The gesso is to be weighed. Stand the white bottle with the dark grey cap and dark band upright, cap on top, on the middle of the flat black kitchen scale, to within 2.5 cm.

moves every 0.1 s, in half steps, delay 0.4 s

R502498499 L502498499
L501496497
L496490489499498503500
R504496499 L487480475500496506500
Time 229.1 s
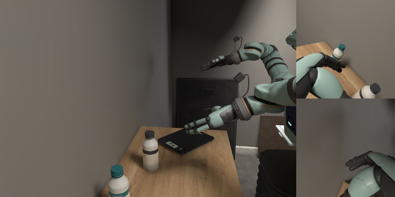C517 R569545516406516470479542588081t513490603i518589604m503590605e663540560 L534567407446537575571472565081t513510603i518411604m503411605e607519330

L480470460501492508500
L473464446499490511500
L466462433498490511500
L462464426497490510500
L459474425496490508500
L456488433495492504500e486566460
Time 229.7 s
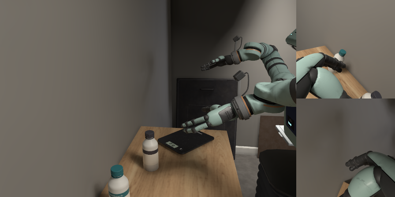C517 R569545516406516470479542588081t513490603i518589604m503590605e663540561 L531563402442535574570475567081t513510603i518411604m503411605e608522326

L455504448494498500500e469578464
L452520470490504495500e451582475
L449534500483512493500e432578492
L450542534476522491500e418572507
L456544568470530491500e409554525
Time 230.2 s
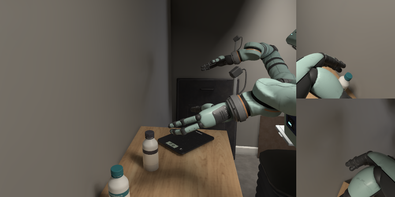C517 R569545516406516470479542588081t513490603i518589604m503590605e663540561 L519556383434533568566482573081t513510603i518411604m503411605e609537313

L465544596463536491500e402532546
L476538616456542494500e403514563
Re500500500 L487530623449544499500e407494574
Re501502502 L497522621446544504500e420476582
Re498502501 L505516613444542509500e432462585
